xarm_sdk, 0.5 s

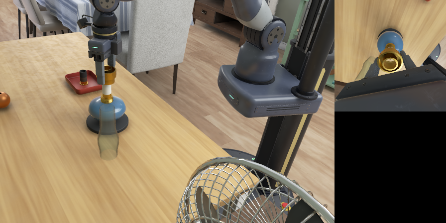R 612 109 934, 0 0 -100, -49 -87 0, 58. Base. Camera 647 926 1346, -23 -81 -55, -97 22 8
arm.set_servo_cartesian([612.2, 108.5, 933.8, -180.0, 0.2, -29.3])
arm.set_gripper_position(450)
base.move(0.0, 0.0, 0.0)

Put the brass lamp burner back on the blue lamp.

arm.set_servo_cartesian([612.6, 108.5, 921.7, -180.0, 0.2, -29.3])
arm.set_gripper_position(389)
